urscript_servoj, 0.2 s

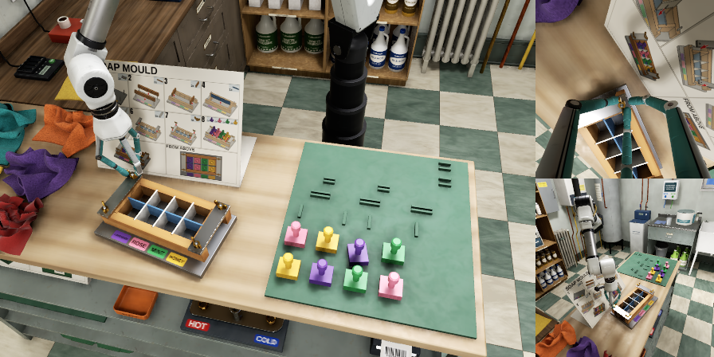R joints 29 133 -120 88 -7 39 19, -100 -767 82, 0 0 -100, 55 84 0, 16, tips 0 -18 199, 12 7 198, -6 10 198. Torso joints 397. Base. Camera 708 -1007 914, -49 42 -76, 70 71 -6
servoj([0.4984, 2.3219, -2.0863, 1.5434, -0.1247, 0.6774, 0.3302])
rq_move(231)
set_thumb([0.000, -0.018, 0.199])
set_index([0.012, 0.007, 0.198])
set_middle([-0.006, 0.010, 0.198])
set_torso([0.397])
set_base([0.000, 0.000, 0.0000])

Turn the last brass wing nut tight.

servoj([0.3615, 2.2939, -2.0780, 1.5959, 0.0888, 0.6432, 0.7811])
rq_move(234)
set_thumb([0.000, -0.014, 0.198])
set_middle([-0.012, 0.007, 0.199])
set_base([0.000, 0.000, 0.0002])
